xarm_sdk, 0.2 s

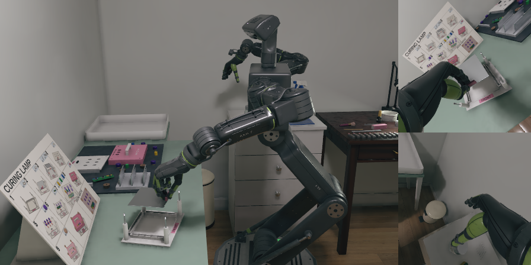R 220 -564 259, 2 -1 -100, 74 -67 2, 96, tips 15 -12 123, 21 106 124, 4 106 125, -13 107 122, -28 104 102. L 316 641 125, 11 0 -99, -99 3 -11, 0, tips 15 -41 123, 24 -55 125, 6 -55 125, -10 -43 56, -22 -42 50. Base. Camera 52 1650 661, 15 -94 -31, -99 -15 -2
right.set_servo_cartesian([219.7, -564.5, 258.7, 178.8, -0.3, 48.2])
right.set_gripper_position(850)
right.move_thumb(15.0, -12.1, 123.1)
right.move_index(21.1, 105.7, 124.2)
right.move_middle(4.0, 106.3, 125.3)
right.move_ring(-12.5, 106.7, 121.6)
right.move_little(-28.2, 104.4, 102.2)
left.set_servo_cartesian([315.9, 640.8, 125.1, -173.8, 0.0, -91.8])
left.set_gripper_position(0)
left.move_thumb(15.1, -41.4, 123.2)
left.move_index(23.7, -55.0, 125.2)
left.move_middle(6.5, -55.2, 124.7)
left.move_ring(-10.4, -42.9, 55.7)
left.move_little(-22.0, -41.6, 50.5)
base.move(0.0, 0.0, 0.0)

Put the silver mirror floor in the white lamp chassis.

right.set_servo_cartesian([219.7, -564.4, 258.8, 178.8, -0.3, 48.1])
right.move_thumb(14.9, -12.0, 123.1)
right.move_index(21.1, 105.6, 124.3)
right.move_ring(-12.6, 106.7, 121.6)
left.set_servo_cartesian([314.6, 641.7, 124.4, -174.2, 0.7, -91.8])
left.set_gripper_position(2)
left.move_thumb(24.1, -89.5, 86.1)
left.move_index(17.0, -25.9, 108.0)
left.move_middle(3.5, -26.4, 104.7)
left.move_ring(-10.6, -43.2, 55.6)
left.move_little(-21.3, -40.8, 50.9)
base.move(-0.1, 0.0, 0.0)
